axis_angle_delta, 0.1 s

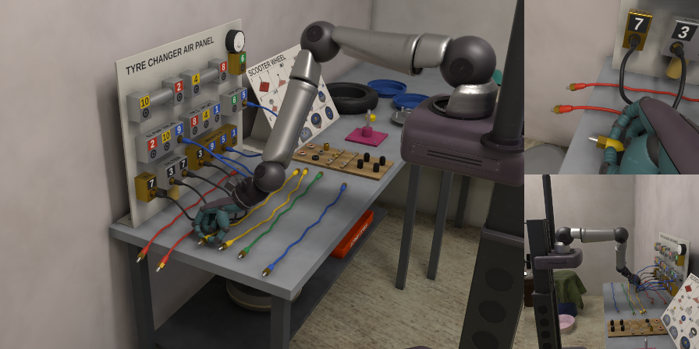R 561 299 807, 6 47 -88, 99 -14 -1, 1, tips 17 34 106, 19 57 108, 6 43 65, -10 40 59, -21 40 53. Base. Camera -173 1310 1616, 44 -78 -45, -87 -50 1

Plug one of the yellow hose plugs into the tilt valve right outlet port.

position: -0.1 6.3 0.7; rotation: -0.50 -0.66 0.56 0.1; gripper: 0.0; thumb: 0.2 1.2 -0.6; index: 0.2 -1.2 -0.7; middle: 0.0 0.1 -0.2; ring: 0.0 0.1 -0.1; little: 0.0 0.0 -0.1
base: 0.0 0.0 0.0
